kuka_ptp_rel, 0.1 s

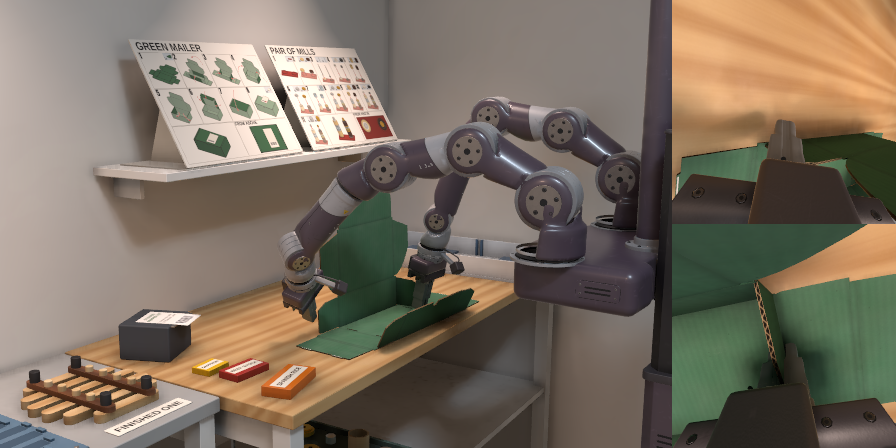R joints -9 53 17 89 -14 9 23, 522 -123 18, 22 0 -97, -1 -100 0, 6. L joints 14 59 32 47 57 46 -52, 614 189 47, 31 -55 -78, -1 -82 57, 0. Torso joints 785. Base. Camera -543 1563 574, 61 -77 -18, -79 -62 0

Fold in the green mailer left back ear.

R: GRIP(0.0)
L: PTP_REL {A1 0.28, A2 -2.38, A3 2.32, A4 1.81, A5 1.48, A6 -0.69, A7 -2.34}
L: GRIP(0.4)
SET_base({forward -0.1, left 0.1, turn_left 0.05})
